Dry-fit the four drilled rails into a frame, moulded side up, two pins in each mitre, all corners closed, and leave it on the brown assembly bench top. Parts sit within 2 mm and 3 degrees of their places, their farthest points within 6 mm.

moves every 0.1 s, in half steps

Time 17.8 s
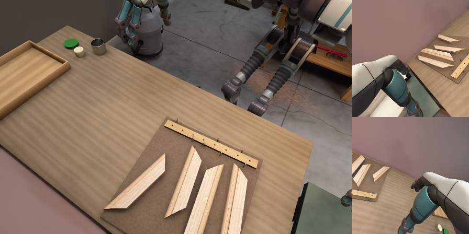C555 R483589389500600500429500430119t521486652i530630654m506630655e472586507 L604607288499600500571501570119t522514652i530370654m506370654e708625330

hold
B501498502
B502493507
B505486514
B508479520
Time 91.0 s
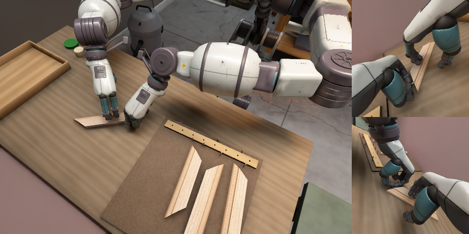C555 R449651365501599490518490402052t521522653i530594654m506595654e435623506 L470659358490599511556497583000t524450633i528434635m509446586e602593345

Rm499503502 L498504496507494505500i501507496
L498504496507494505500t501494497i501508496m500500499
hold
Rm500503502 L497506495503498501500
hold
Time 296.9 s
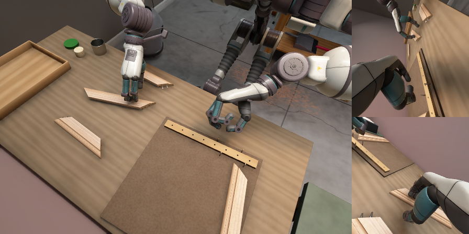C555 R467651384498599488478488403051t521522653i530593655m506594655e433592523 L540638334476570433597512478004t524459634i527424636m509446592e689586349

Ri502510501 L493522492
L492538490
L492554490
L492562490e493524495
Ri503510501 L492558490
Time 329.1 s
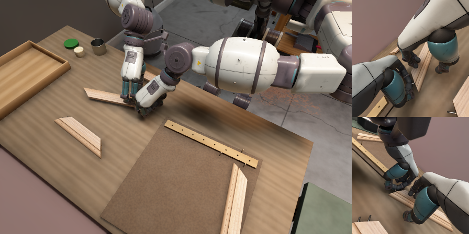C555 R467651382497599488478488403052t521522653i530594654m505595654e433591521 L481658369502599511582492557000t524452633i528434635m509446588e611586343

Ri502494500m499500503
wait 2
Lt501496498
hold
Lt501495498i501505498m500500499
Rm500500502
Lt501494497i501506497
Rm500500503
Lt501492496i501507496m500500499
Rm500500503
Ri500495501
Lt502491495i502508495m500500499
hold
Ri500495500m501500502 Lt502489495i502509495m500499498
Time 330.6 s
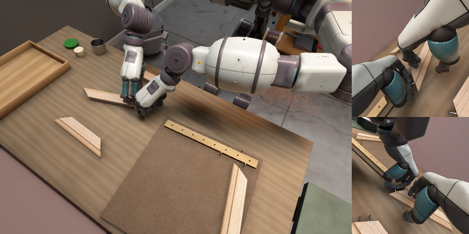C555 R467651382497599488478488403052t521522653i530594655m505595655e433591522 L481658369502599511582492557000t525452633i529435635m509446586e611585343

L495508498
Lt501488494i501510494
hold
Rm501500502 Lt501488493i501512493m500500499
Ri499495499 L495508498
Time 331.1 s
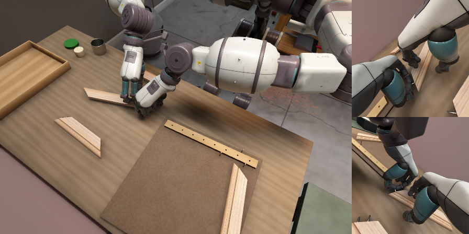C555 R467651382497599488477488403052t521522653i531594655m506595655e433591522 L481658369502599511582492557000t524451633i529435636m509445584e611586343

Lt502487492i502513492m500500498
L493508499
Ri499496500m501500502 Lt502486492i501514492
L495508498t504485491i503514491m500500499
hold
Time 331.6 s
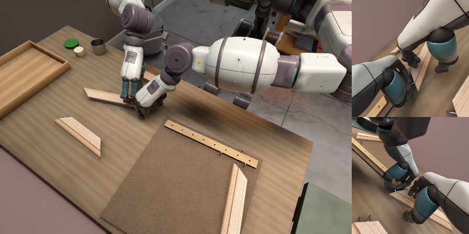C555 R467651382497599488477488403052t521522653i530594654m505595654e433591521 L481658369502599511582492557000t524451633i528435636m509445582e611586343

Ri498496500
Lt504484490i503515490m500500499
Rm502499502
Lt504483490i503516490m500500499
Lt504482489i503517489
L493508499
Ri499496501 L492508502t504481488i503518488m500499499
L492508502
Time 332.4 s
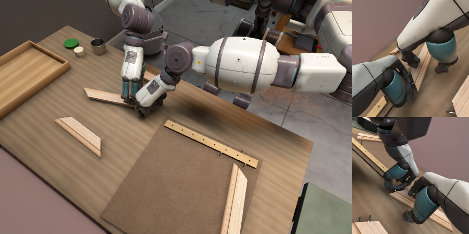C555 R467651382497599488478488403052t521522653i529594654m506594654e433591521 L481658369502599511582492557000t523451633i528435636m509445580e611586343

L490508503
L490508503
L490508503
Ri500496500 L490508503
hold
Rm500500502
hold
Ri500497501
Ri501497501
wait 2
L490508503
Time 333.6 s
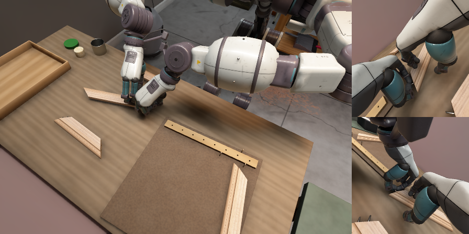C555 R467651382497599488478488403052t521522653i529594655m507594655e433591522 L481658370502599511582492557000t523451633i528435636m509444580e610586343

L489508506
Rm499500502 L488508507
Ri501497500 L486508508
Rm499500502 L488508507
L488508507
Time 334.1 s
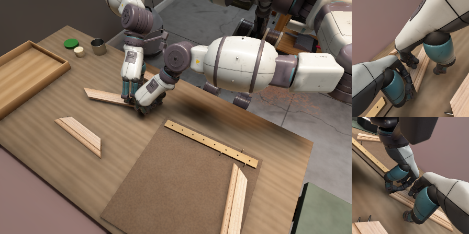C555 R467651382497599488478488403052t521522653i529594654m506594654e433591522 L480658370502599511581492557000t523451633i528435636m509444580e610586344

Ri502498500
L489508506
Ri502498501
Rm498500502
hold
Rm498500502
Ri502498501
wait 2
L493508499t506481488i504517489m500500499
L494508497t505485491i503513492
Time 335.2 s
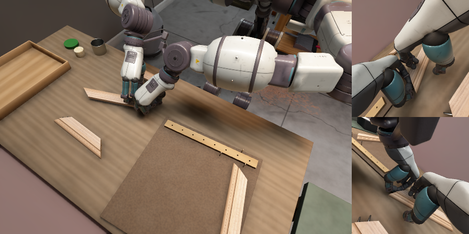C555 R467651382497599488478488403052t521522653i530594655m506594654e433591522 L480658371502599511582492557000t523451633i528435636m509444579e610586344

Lt502495497i501505497
Lt500501500i501500500m500500501
Li500499500m500500501
Lt500501500
Rm499501503 Lt500502500i500498500
Lt500504500i500496500
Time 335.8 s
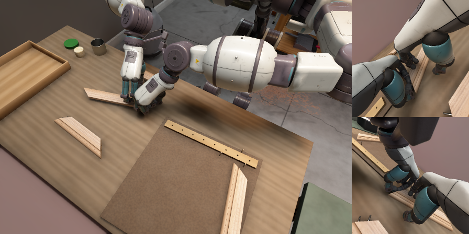C555 R467651382497599488478488403052t521522653i530594655m505594654e433591522 L480659371502599511582492557000t523453633i528433636m509444580e610586344

L495506496t500507500i499491500m500501504
Lt501506500i498489499m500502508
Rm500501502 Lt501503500i498491499m500502509
Li499498500m499500507
Li500502501m499500505
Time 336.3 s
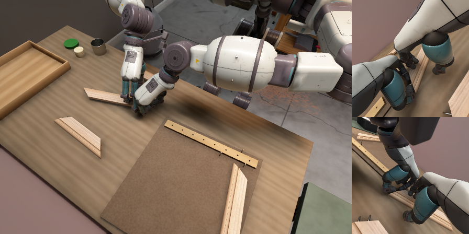C555 R467651382497599488478488403052t521522653i530594655m506594655e433591522 L480658371502599511582492557005t524459633i526422635m509446589e610586344

hold
Lm500500502
Ri501497500
hold
L494508494m500500501
L499506489
L503506485
